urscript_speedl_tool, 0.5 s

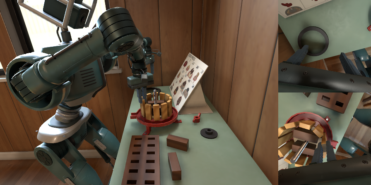R -16 327 706, 0 100 0, -90 0 -43, 11. L 34 311 1081, 1 100 -1, -57 -1 -82, 91. Base. Camera 480, -4 38 93, 100 10 0

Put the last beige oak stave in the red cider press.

speedl(in_tool([0.000, 0.000, 0.020, 0.00, 0.00, 0.00]), a=5) # right
rq_move(255) # right
speedl(in_tool([0.000, 0.000, 0.000, 0.00, 0.00, 0.00]), a=5) # left
rq_move(43) # left
set_base([0.000, 0.000, 0.000])
